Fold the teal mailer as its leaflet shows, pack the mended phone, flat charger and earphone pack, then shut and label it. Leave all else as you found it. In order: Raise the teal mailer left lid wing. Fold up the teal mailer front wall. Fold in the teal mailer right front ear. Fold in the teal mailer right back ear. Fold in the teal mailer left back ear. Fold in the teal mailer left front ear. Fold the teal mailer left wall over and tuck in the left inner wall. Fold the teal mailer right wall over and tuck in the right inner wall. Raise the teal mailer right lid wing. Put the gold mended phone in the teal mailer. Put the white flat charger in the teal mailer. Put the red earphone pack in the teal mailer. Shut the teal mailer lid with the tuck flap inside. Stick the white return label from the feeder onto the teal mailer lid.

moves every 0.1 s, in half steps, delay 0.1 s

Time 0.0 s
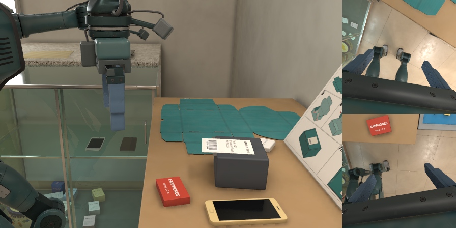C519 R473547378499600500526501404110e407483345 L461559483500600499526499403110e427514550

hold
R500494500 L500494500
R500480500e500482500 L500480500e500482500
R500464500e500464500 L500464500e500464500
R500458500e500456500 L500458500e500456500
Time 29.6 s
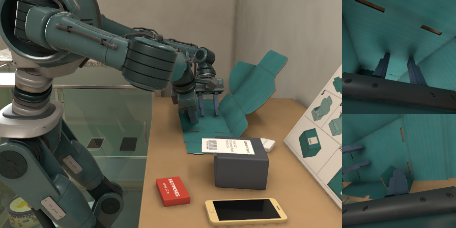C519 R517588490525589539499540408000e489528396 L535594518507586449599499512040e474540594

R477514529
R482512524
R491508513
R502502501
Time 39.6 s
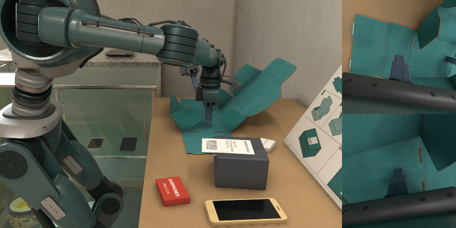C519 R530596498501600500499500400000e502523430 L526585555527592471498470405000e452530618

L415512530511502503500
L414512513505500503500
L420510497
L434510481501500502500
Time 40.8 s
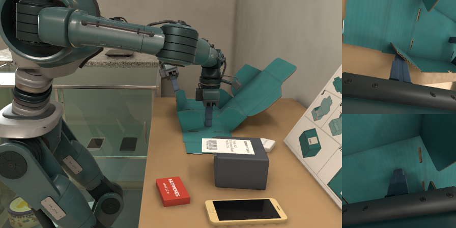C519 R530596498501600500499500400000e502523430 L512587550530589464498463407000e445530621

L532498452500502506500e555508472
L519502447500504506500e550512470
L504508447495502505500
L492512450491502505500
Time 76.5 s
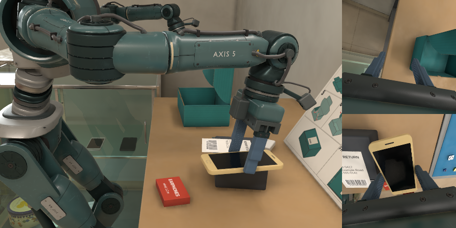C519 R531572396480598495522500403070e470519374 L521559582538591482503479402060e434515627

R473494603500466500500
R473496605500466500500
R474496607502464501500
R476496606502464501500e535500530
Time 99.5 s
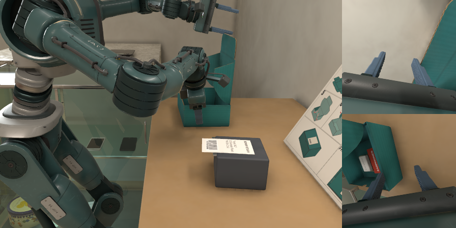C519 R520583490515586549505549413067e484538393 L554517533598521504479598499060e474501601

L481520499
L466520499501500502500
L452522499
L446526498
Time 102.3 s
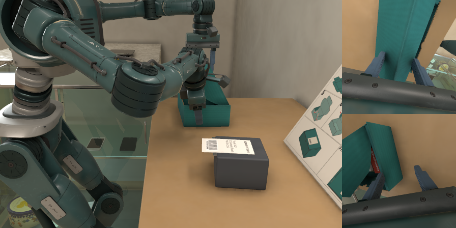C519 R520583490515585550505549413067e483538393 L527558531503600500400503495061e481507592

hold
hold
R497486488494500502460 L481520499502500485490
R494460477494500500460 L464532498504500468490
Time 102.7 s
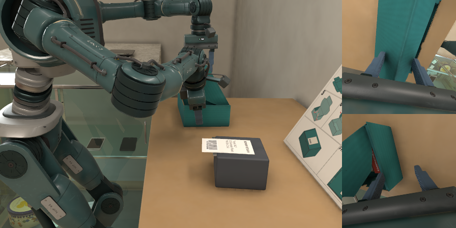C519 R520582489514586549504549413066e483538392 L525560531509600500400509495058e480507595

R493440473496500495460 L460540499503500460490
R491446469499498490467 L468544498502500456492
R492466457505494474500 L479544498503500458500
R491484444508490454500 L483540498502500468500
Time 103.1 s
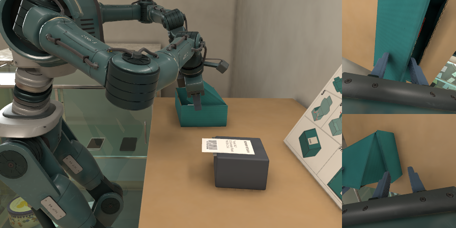C519 R519572483520585549509548413035e481533388 L519567531537593502407537495046e476510601

R489494437507486444500 L489530499500500500500
R490498449503486451500 L492520500498500521500e505496495
R496500476e463484473 L498508501498500517500
R501502496499498496500
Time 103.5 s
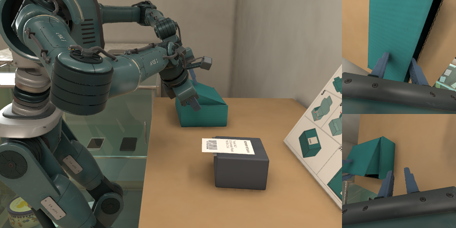C519 R516570471543571555533544417024e463530372 L516572531538593502408538495046e475513602

R502502501
hold
R500500500500500500500 L500500500500500500500
hold
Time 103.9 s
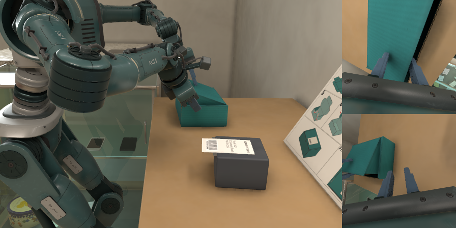C519 R516570471543571555534544417024e463529372 L516572531537593502407537495046e475512601

hold
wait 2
R497502466493492469500 L499508502500500537500
R492504434485484440500 L497514503499500571500
R486502427480480435500 L496516499496500569500
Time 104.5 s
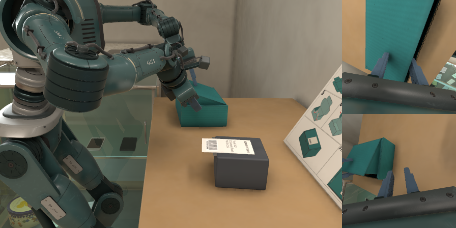C519 R516570469549568555540539417024e459528369 L516573531527596502404527495046e476512600

R488500435478480442500 L493522498495500555500
R491500446478486452500 L489526499496500538496
R493500454481492460500 L484524500501500525500
R493498458484494463500 L484520500500500516500
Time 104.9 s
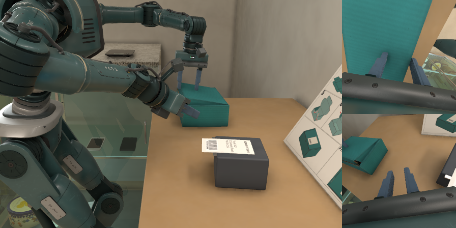C519 R513570454568550554560504420024e441519362 L515574530490599499401490495047e480514594

R493498458488500466500 L488510501
R494500462493506469500 L494508502
R494498464498510469500 L498510501
R494498462495512466500 L498512501
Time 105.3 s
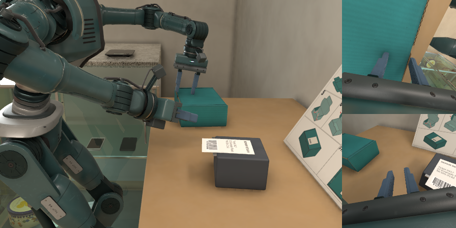C519 R512570444581534549557480420024e435513360 L513577531483599499402483495046e480516594

R491498453488512458500 L498512501501500502500
R489498445479512454500 L498514501
R489496447467506455500
R492496450456502460500
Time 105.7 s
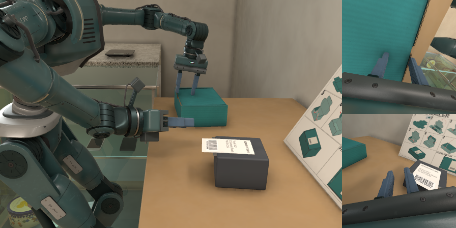C519 R510570434591514540542459419024e434514360 L513578531484599499401484495046e480516594

R493498454449498466500
R494500456444494470500
R495500458443490472500
R495500460442488477500
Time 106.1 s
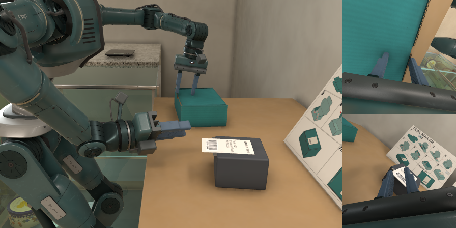C519 R507569423592503539525419447024e432509360 L513578531484599499401484495046e480516594

R496500464441488481500
R497502468443488483500
R499510473450488485500
R505520480459490488500
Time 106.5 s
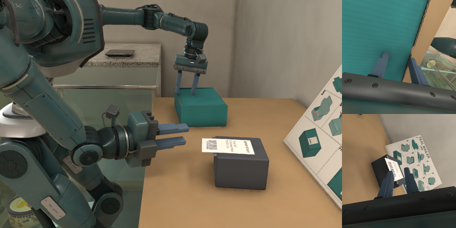C519 R506570415589507546514402489024e429502361 L513578531484599499401484495046e480516594

R514534492476494494500
R518540503491498496500
R512526505498500499500
hold
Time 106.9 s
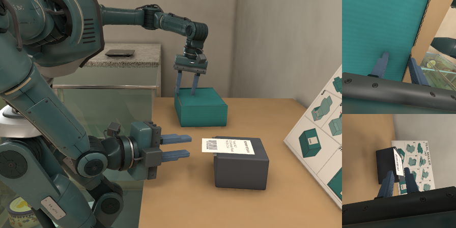C519 R509577414587510548509401505024e431507360 L513578531484599499401484495046e480516594

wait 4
R502500501
hold
R502502501
hold
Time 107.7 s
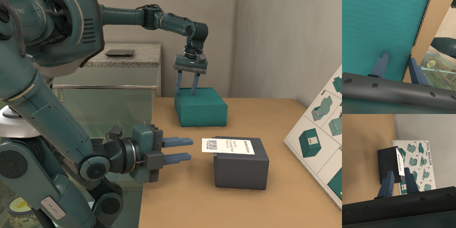C519 R509577414587510548509401505024e431507360 L513578531484599499401484495046e480516594

hold
R517502510 L498500501
R532504518 L498486501
R536504519 L500472500
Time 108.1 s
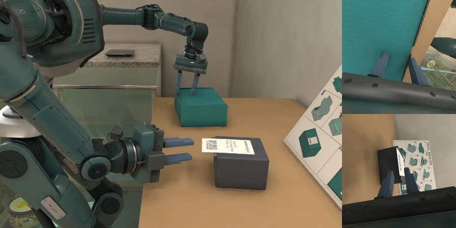C519 R512577415587510548509401505024e432510360 L513577531483599499402483495046e481516594

R532504518 L500462500
R527504513 L500476500
R517502510
R509500504 L502500499
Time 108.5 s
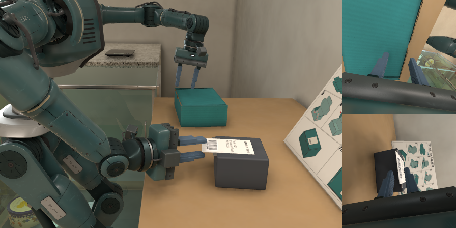C519 R518578419587510548509401505024e435514360 L513572531483598499402483495046e480513594

hold
R500502500
hold
L500500500
hold
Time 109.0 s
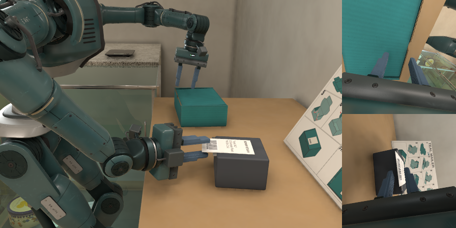C519 R519578419587511548509401505024e435514360 L513572531482598499402482495046e481513594

R498500501
R498500499
hold
R500502500
hold
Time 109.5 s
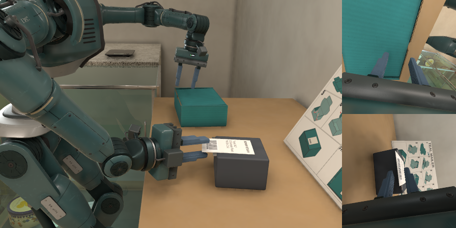C519 R519578419587511548509401505024e435514360 L513571531483598499402482495046e481513594

hold
R500500500500500500476
hold
hold
hold
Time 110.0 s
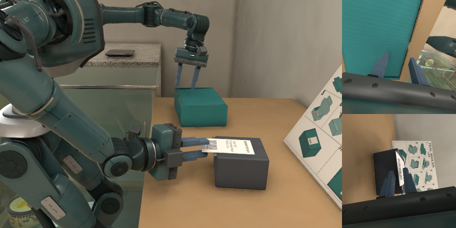C519 R519578419587511548509401505014e435514360 L513572531483598499402482495046e481513594

hold
hold
hold
hold
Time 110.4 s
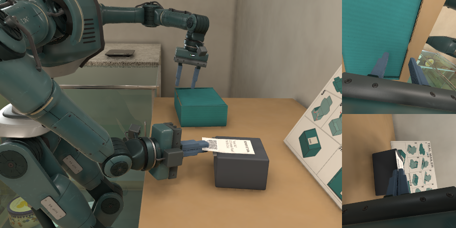C519 R519578419587509548508400504000e435514360 L513571531483598499402483495046e481513594

R500488500 L508498506500482500474e496492507
R498470501 L514498513498464499500
R496450499 L517496516497458497500
R494440500 L516496514499460498500
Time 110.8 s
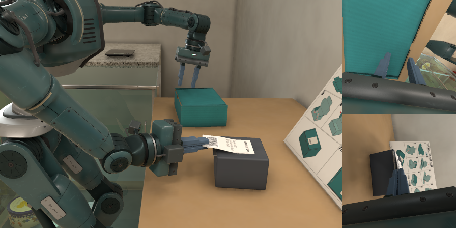C519 R518573419587510548509401505000e432509360 L515571532484599495404483478029e479513596

R494440510 L516496514499460498500
R493448527500498500500 L516498514497458497500
R493466558501496502500 L516498514497458497500
R494484585501496502500 L516496514499458498500
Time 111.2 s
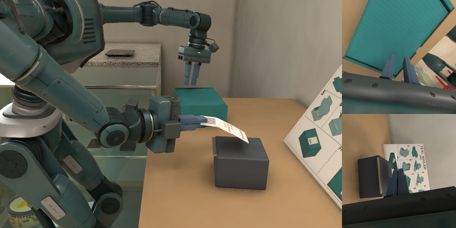C519 R517561423587511548510401505000e429503361 L518570536488599489415484449020e476513600

R496496599501494502500 L518496512499458498500e491492513
R496500605501494502500 L516496514499460496500e491492513
R495502607501494502500 L516496514499460496500e489496513
R496500607 L516498514498458499500e491498513
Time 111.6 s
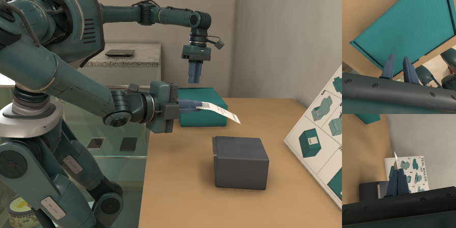C519 R516560442585512551511401505000e435513360 L522570538493599486432485428020e475512602

R496500607499496502500 L516498514498458499500
R496502607499494502500 L516496514499460498500
R496500607501494502500 L516496514499460496500
R496502605501494502500 L516498514497458497500
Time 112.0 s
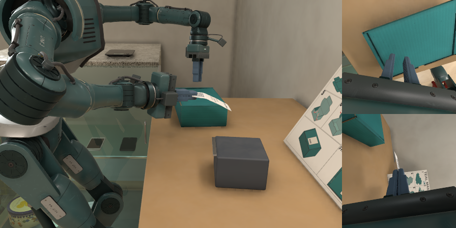C519 R515560469582513555512401505000e451540370 L526569542500599483462484409020e472512605

R496502605499494502500e574576573 L516498514498458499500
R496502607499494502500e575568583 L516496514499458498500
R496500607501494502500e567562593 L518496514499458496500
R496500605501494502500e558554596 L516496512499462496500
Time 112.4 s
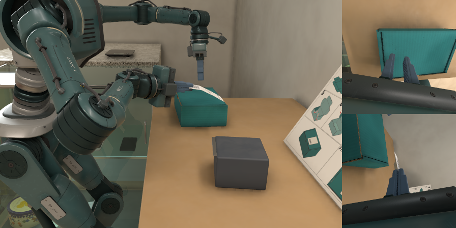C519 R514560490580515558514401507000e463552383 L529568544507598483489484402020e471512606

R497502601501496502500e548544597 L508498508499478498500
R497508592501496504500
R498520569500496506500
R502536545500498508500 L500502500500500500500
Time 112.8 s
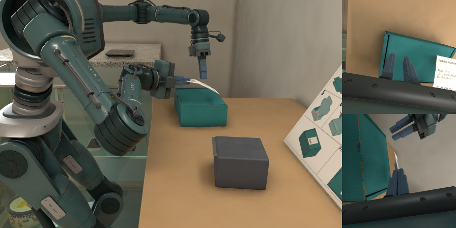C519 R513561512578516561515401507000e474562404 L531567546511598484507483402020e470511607

R504548522500498508500 L500500500
R502554508500498508500
R502546501500500506500
R500532500
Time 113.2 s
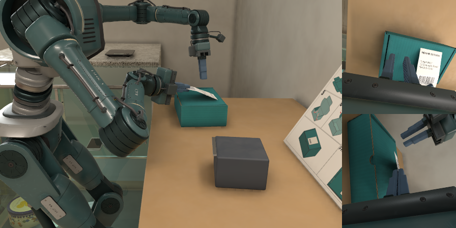C519 R514570519575521562521402507000e473566409 L531568546511598484507483402020e470511607

R500516500
R500506500
hold
hold
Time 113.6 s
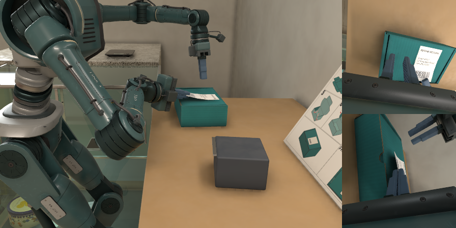C519 R514575519575522562522403507000e471568409 L531568546511598484507483402020e470511607

hold
hold
R502498499
R502496499
hold
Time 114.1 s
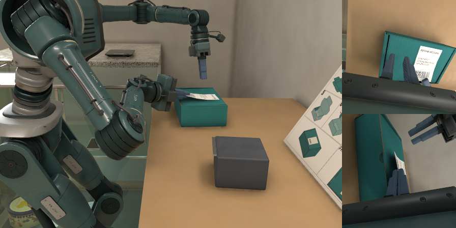C519 R514575519575522562522403507000e472568409 L531568546511598484507483402020e470511607

hold
hold
R498500501 L505504467507500502500
R497500503 L513510434512500505500e555490437
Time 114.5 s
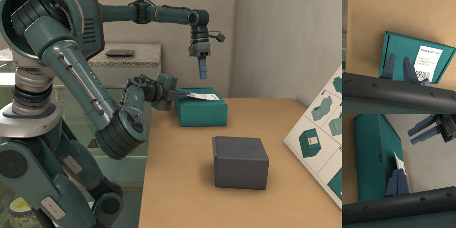C519 R514574519575522562522403507000e472568409 L531568546511598484507483402020e470511607

R495502504 L515510421516500506500
R495500504 L515510425516500506500
L512514432514500504500
L511520441511502503500
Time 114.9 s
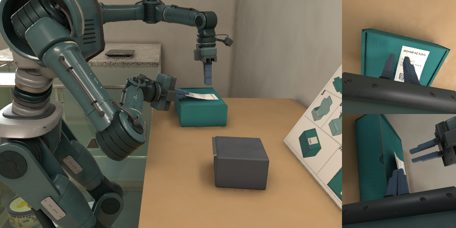C519 R513574520575522562522403507000e472569410 L534570529506600496507495400020e484510587

L506532461507502502500
L502540483502500501500
L501536498
L500528500
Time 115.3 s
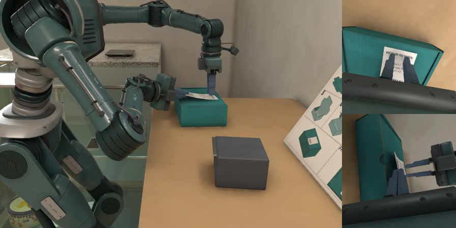C519 R513574520575522562522403507000e472569410 L536576522505600500506500400020e487513581

L500518500
hold
hold
hold
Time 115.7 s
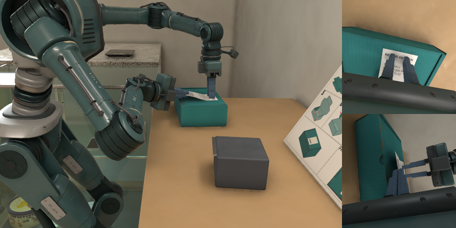C519 R513574520575521562522403506000e471569410 L536578522505600500506500400020e487514581

R500502500498500501513
L500514500
R500500500
hold
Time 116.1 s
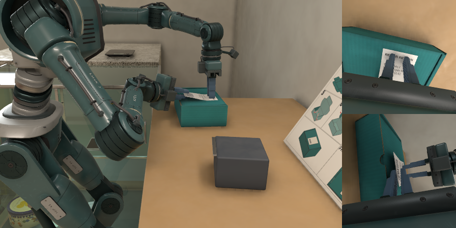C519 R513574520575521562522403507013e471569410 L536578522505600500506500400020e487514581

R497496497
R489492491e502492491
R475486478
R454478463
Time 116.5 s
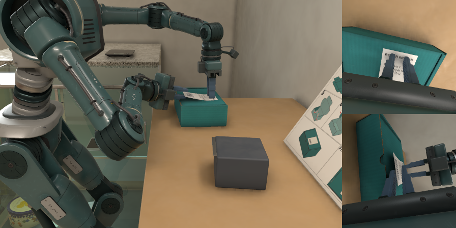C519 R511573518575522562522403507013e471567408 L536578522505600500506500400020e487514581

R460476447 L498506501
R494478435 L498494501
R520480430 L479488500e497486511
R524480429 L451488497e489484522
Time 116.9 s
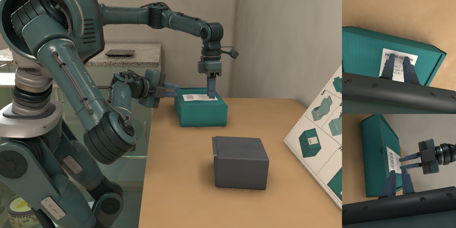C519 R505569508575522562522403507013e468564398 L535578522505600500506500400020e487514581

R523482427499500498500 L445502497e490494524
R523482427 L468520498
R526482428 L489522499
R526482428 L498514501
